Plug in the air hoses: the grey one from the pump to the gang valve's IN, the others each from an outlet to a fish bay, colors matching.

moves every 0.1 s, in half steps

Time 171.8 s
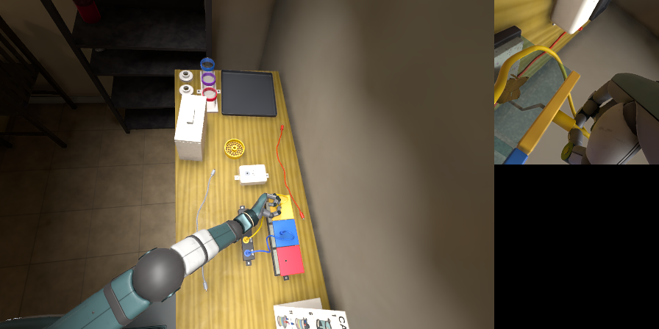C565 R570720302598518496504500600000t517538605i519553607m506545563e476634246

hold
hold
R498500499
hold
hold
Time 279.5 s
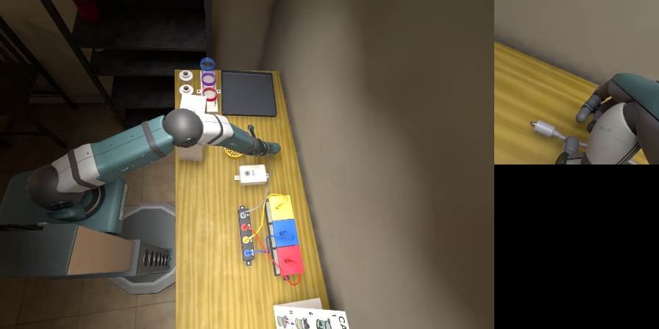C565 R564746377500594535600500500012t517528606i517566607m506543573e481632331

R507524520491488500500t500502499i500496499m500500499
R504524514493492501500t500505498i501494498m501500497
R502524508496494500500t500499501i500501501m500500501
R502524505
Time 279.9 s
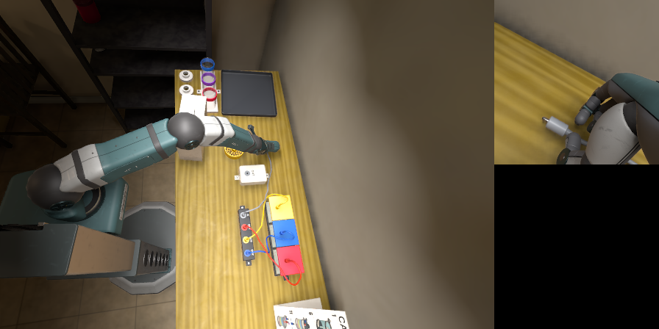C565 R565751380498596529600500507006t517532605i518562606m506543572e482639333

R501520503
R500510500
hold
hold
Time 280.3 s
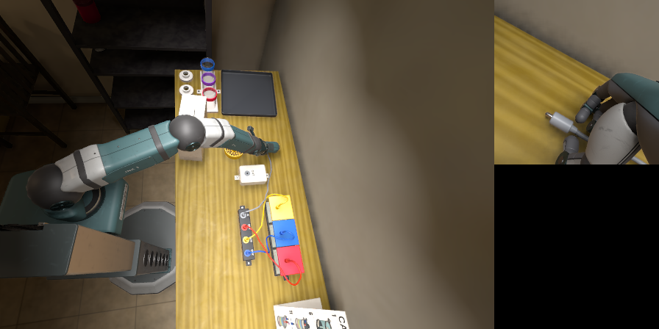C565 R565754381498596529600500508011t517528606i518566608m506543574e482642333

Rt500505500i500495500
hold
Ri500495500
Ri501494500
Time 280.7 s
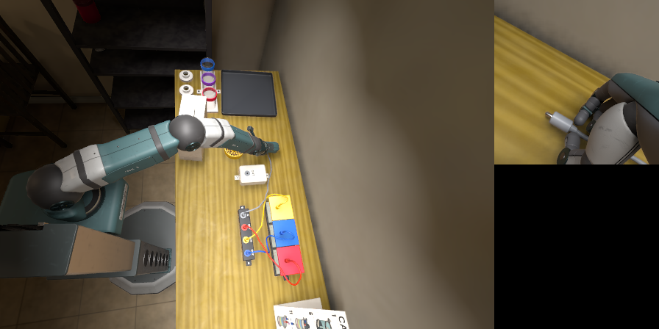C565 R565754381498596529600500508005t518533606i518561608m506543574e482642333

Ri501494500
Rt500502500i501494500
Rt500503500i500494500
Rt500503500i500494499
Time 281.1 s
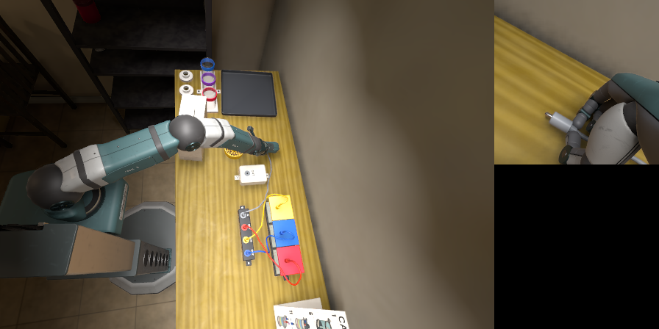C565 R565754381498596529600500508000t517535607i519554609m506543574e482642333

Rt500503500i501494499
Rt501502498i501496497m500501500
Rt501510494i502489493m500500498
Rt502517490i503484488m500500497
